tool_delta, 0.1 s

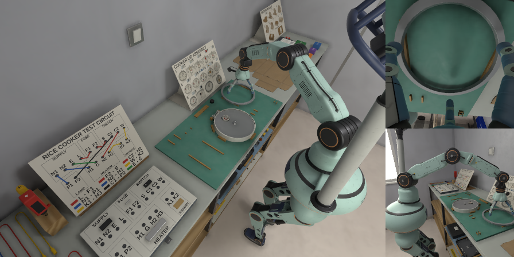R 341 900 1182, 0 100 0, 85 0 53, 142, tips 0 -91 141, 78 45 142, -78 46 141. Base. Camera 967, 3 74 67, 100 -4 0

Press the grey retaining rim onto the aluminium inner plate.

R501499519501500499500i500500500m500500500 B500500500
